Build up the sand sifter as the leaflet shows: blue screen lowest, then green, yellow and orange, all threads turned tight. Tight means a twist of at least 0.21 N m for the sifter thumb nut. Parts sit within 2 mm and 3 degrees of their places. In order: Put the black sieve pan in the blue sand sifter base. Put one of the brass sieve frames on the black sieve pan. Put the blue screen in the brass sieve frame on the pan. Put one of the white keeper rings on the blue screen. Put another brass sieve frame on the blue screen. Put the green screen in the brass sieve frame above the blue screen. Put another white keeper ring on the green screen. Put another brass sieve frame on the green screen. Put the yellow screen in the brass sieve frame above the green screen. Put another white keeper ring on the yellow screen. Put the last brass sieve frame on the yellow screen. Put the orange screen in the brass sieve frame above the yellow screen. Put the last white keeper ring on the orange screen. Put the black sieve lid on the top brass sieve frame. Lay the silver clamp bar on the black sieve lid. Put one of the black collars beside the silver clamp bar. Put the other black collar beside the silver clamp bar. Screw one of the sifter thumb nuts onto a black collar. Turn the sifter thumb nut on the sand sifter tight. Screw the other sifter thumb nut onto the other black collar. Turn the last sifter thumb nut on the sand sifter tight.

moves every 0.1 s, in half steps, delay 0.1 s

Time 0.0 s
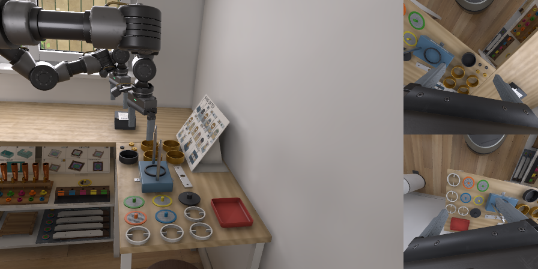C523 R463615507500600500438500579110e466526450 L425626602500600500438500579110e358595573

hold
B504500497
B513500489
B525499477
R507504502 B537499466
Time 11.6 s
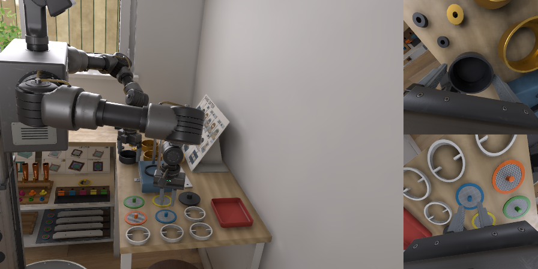C523 R491687511500600500400500502029e499586460 L436695612499600500586500449104e412597659

hold
hold
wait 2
L499484499
L500466494
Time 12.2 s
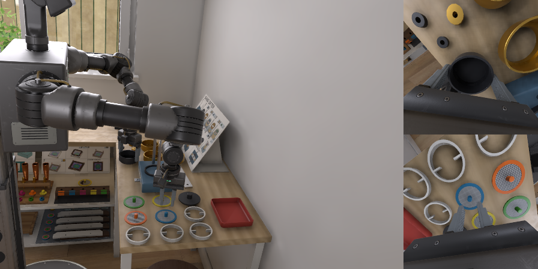C523 R491687511500600500400500502029e499586460 L436696612499600500586500449091e412597659

L506440479
L511424458
L520418437500500500500e565434462
L526424424e580426445
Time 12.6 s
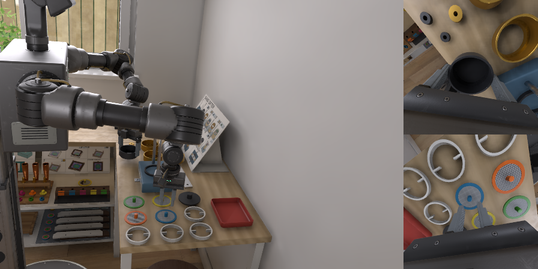C523 R491687511500600500400500502029e499586460 L437686608500600500586500449091e415591658

L534434417e585434433
L540442412e581436423
L548452412e576438414
L558460414e568446414
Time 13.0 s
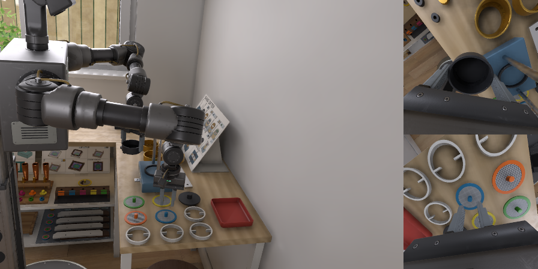C523 R491687511500600500400500502029e499586460 L444672592500600500586500449091e431577645

R500498500 L572470421
L582484433
L589512456
L586536477
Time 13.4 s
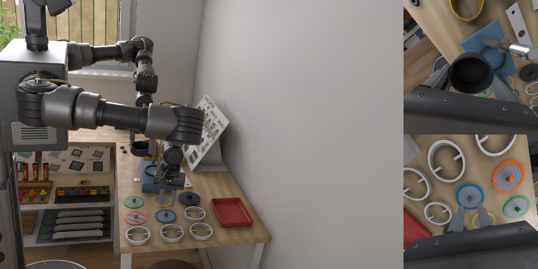C523 R491687511500600500400500502029e499586460 L457666576499600500586501449091e443570629

L565558496
L541566504
L518556505
L504538504
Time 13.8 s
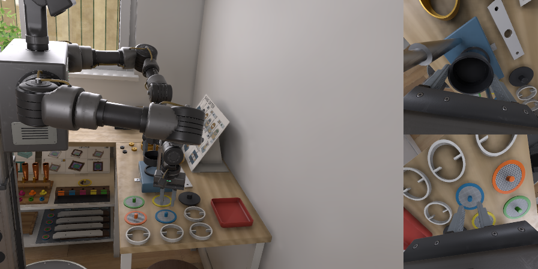C523 R491687511500600500400500502029e499586460 L470674573499600500586501449091e448578622

L499518501
hold
hold
hold
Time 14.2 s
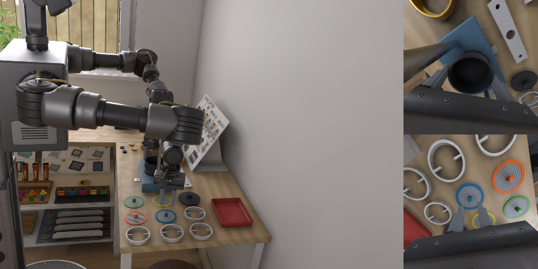C523 R491687511500600500400500502029e499586460 L472680574500600500586500449091e448582621

L501502499
L504504496
L504508496
L502510496
L499512499
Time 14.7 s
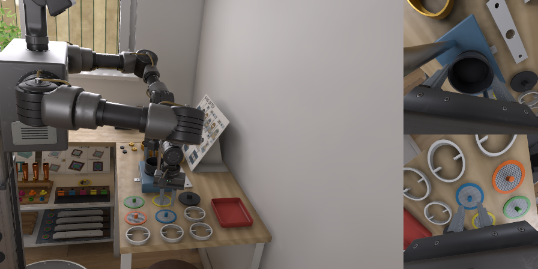C523 R491687511500600500400500502029e499586460 L473682573500600500586500449091e448582621

L500510500
L500510500
L500508500
L500506500
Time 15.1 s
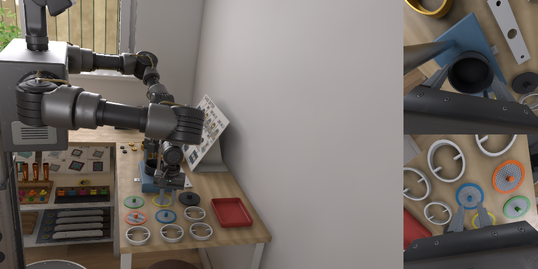C523 R491687511500600500400500502029e499586460 L472684573500600500586500449091e449584620

hold
hold
L500502500500500500511
hold
hold
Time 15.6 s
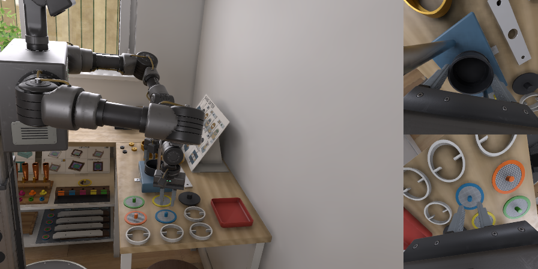C523 R491687511500600500400500502029e499586460 L473684573500600500586500449091e449585620

hold
hold
L499486499
L499470499
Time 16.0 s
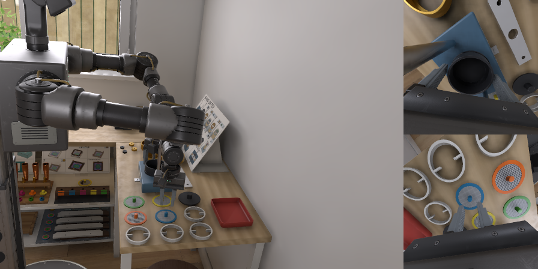C523 R491687511500600500400500502029e499586460 L473685573500600500586500449102e449585620

L499442501
L498416504
L496400517
L491396535e474408534
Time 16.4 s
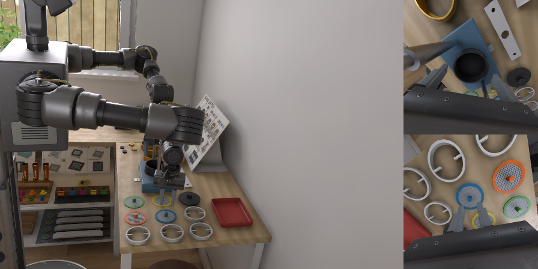C523 R491687511500600500400500502029e499586460 L472672574500600500586500449102e448578622

L485410561e460412549
L479430582e448432562
L477462601e438464578
L476494609500500500503e437492580
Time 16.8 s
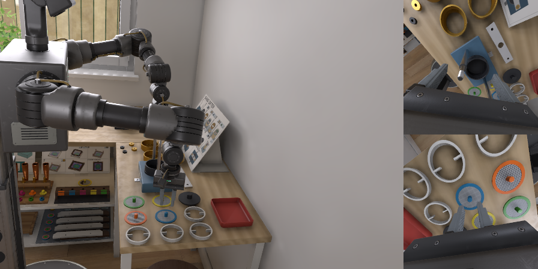C523 R491687511500600500400500502029e499586460 L469655587500600500586500449102e440562631

L479528609e443516572
L481552599
L486574587
L490586573
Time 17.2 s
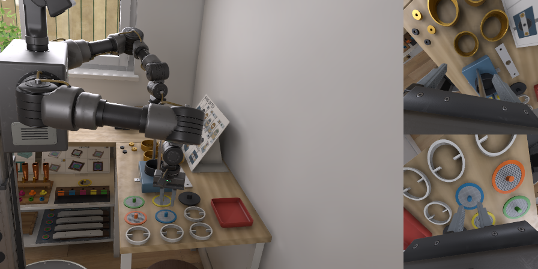C523 R491687511500600500400500502029e499586460 L465661607500600500586500449105e429563646

L492592555
L493588538
L497572521
L499548508e504526499
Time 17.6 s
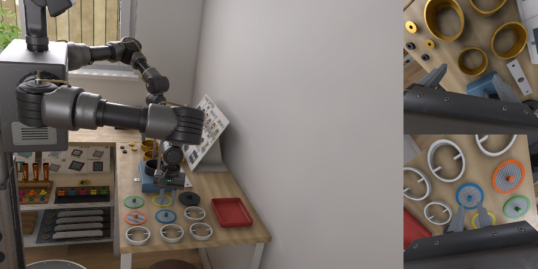C523 R491687511500600500400500502029e499586460 L464679618500600500586500449105e425576651

L501524501
hold
hold
hold
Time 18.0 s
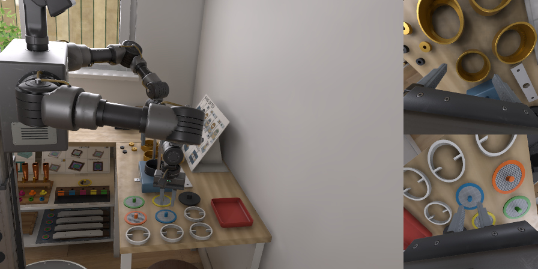C523 R491687511500600500400500502029e499586460 L464684618500600500586500449105e426580651

hold
L503516497500502500500
L506534495
L506542495
L503538497
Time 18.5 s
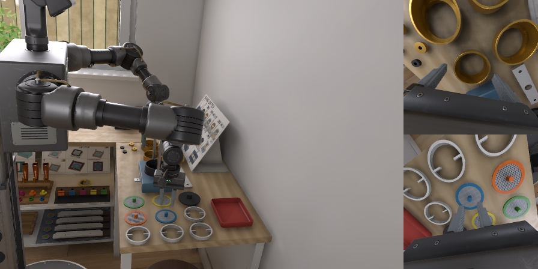C523 R491687511500600500400500502029e499586460 L464688618500600500585500448105e427582650

L501532499
L499526499
L500518500
L500512500500500500476
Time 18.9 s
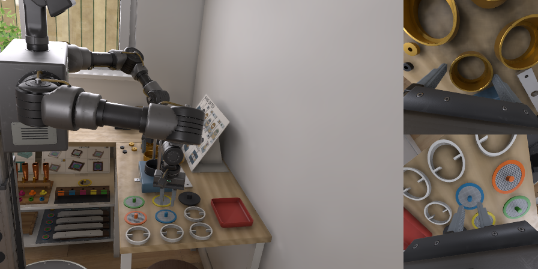C523 R491687511500600500400500502029e499586460 L465694617500600500585500448105e428587648

L501508499
L500504500
hold
hold
